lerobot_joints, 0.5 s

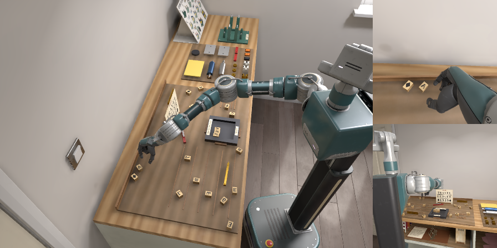R joints 77 26 -86 60 47 -61 100, 768 -143 934, 22 31 -92, 69 -72 -8, 23, tips 15 21 124, 15 73 125, 6 43 74, -10 40 66, -21 39 60. Torso joints 737. Base. Camera 669 630 2030, -8 -65 -75, -99 15 -2
{"j1.pos": 76.7, "j2.pos": 26.1, "j3.pos": -86.3, "j4.pos": 59.9, "j5.pos": 46.9, "j6.pos": -60.5, "j7.pos": 99.6, "grip.pos": 24, "thumb_x.pos": 14.9, "thumb_y.pos": 20.5, "thumb_z.pos": 124.4, "index_x.pos": 15.1, "index_y.pos": 73.0, "index_z.pos": 125.1, "middle_x.pos": 6.2, "middle_y.pos": 43.2, "middle_z.pos": 73.9, "ring_x.pos": -9.5, "ring_y.pos": 40.2, "ring_z.pos": 65.8, "little_x.pos": -21.1, "little_y.pos": 39.5, "little_z.pos": 59.7, "t1.pos": 737.1, "forward.pos": 0.0, "left.pos": 0.0, "turn_left.pos": 0.0}

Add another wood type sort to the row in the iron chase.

{"j1.pos": 75.4, "j2.pos": 13.2, "j3.pos": -87.1, "j4.pos": 43.9, "j5.pos": 37.2, "j6.pos": -66.5, "j7.pos": 116.7, "grip.pos": 23, "thumb_x.pos": 15.0, "thumb_y.pos": 20.3, "thumb_z.pos": 124.4, "index_x.pos": 15.0, "index_y.pos": 72.9, "index_z.pos": 125.1, "middle_x.pos": 6.1, "middle_y.pos": 43.3, "middle_z.pos": 74.0, "ring_x.pos": -9.6, "ring_y.pos": 40.1, "ring_z.pos": 65.7, "little_x.pos": -20.9, "little_y.pos": 39.6, "little_z.pos": 59.6, "t1.pos": 737.2, "forward.pos": 0.0, "left.pos": -0.2, "turn_left.pos": 0.0}
